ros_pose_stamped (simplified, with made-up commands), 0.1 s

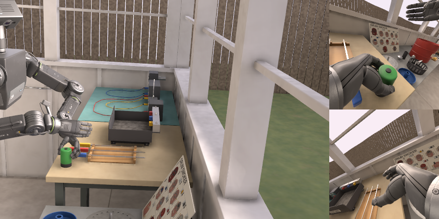R 462 -284 241, 24 91 -34, 97 -26 0, 64, tips 13 1 105, 18 78 106, 3 78 105, -10 78 102, -23 79 90. L 378 -151 56, -21 -79 -57, -97 25 0, 46, tips 13 -8 104, 17 -66 105, 4 -66 105, -10 -66 102, -23 -65 92. Base. Camera 717 -1706 753, 5 96 -29, 100 -3 7
right_pose: {position: {x: 0.4624, y: -0.2839, z: 0.2406}, orientation: {x: -0.650, y: -0.499, z: -0.454, w: 0.350}}
right_gripper: {position: 0.0645}
right_thumb: {thumb_x: 0.0129, thumb_y: 0.0007, thumb_z: 0.1047}
right_index: {index_x: 0.0180, index_y: 0.0778, index_z: 0.1056}
right_middle: {middle_x: 0.0031, middle_y: 0.0778, middle_z: 0.1051}
right_ring: {ring_x: -0.0104, ring_y: 0.0783, ring_z: 0.1022}
right_little: {little_x: -0.0229, little_y: 0.0794, little_z: 0.0900}
left_pose: {position: {x: 0.3783, y: -0.1513, z: 0.0558}, orientation: {x: 0.542, y: -0.702, z: 0.280, w: 0.366}}
left_gripper: {position: 0.0456}
left_thumb: {thumb_x: 0.0127, thumb_y: -0.0079, thumb_z: 0.1043}
left_index: {index_x: 0.0175, index_y: -0.0656, index_z: 0.1055}
left_middle: {middle_x: 0.0036, middle_y: -0.0665, middle_z: 0.1053}
left_ring: {ring_x: -0.0102, ring_y: -0.0659, ring_z: 0.1021}
left_little: {little_x: -0.0229, little_y: -0.0646, little_z: 0.0917}
base: {forward: 0.0000, left: 0.0000, turn_left: 0.000}

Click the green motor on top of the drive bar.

right_pose: {position: {x: 0.4624, y: -0.2838, z: 0.2406}, orientation: {x: -0.650, y: -0.499, z: -0.454, w: 0.349}}
right_gripper: {position: 0.0647}
right_thumb: {thumb_x: 0.0129, thumb_y: 0.0006, thumb_z: 0.1047}
right_index: {index_x: 0.0180, index_y: 0.0773, index_z: 0.1056}
right_middle: {middle_x: 0.0031, middle_y: 0.0773, middle_z: 0.1051}
right_ring: {ring_x: -0.0104, ring_y: 0.0779, ring_z: 0.1022}
right_little: {little_x: -0.0228, little_y: 0.0796, little_z: 0.0904}
left_pose: {position: {x: 0.3781, y: -0.1512, z: 0.0559}, orientation: {x: 0.542, y: -0.702, z: 0.280, w: 0.366}}
left_gripper: {position: 0.0445}
left_thumb: {thumb_x: 0.0128, thumb_y: -0.0085, thumb_z: 0.1043}
left_index: {index_x: 0.0175, index_y: -0.0619, index_z: 0.1054}
left_middle: {middle_x: 0.0036, middle_y: -0.0667, middle_z: 0.1053}
left_ring: {ring_x: -0.0102, ring_y: -0.0609, ring_z: 0.1021}
left_little: {little_x: -0.0229, little_y: -0.0610, little_z: 0.0917}
base: {forward: -0.0001, left: 0.0000, turn_left: 0.000}
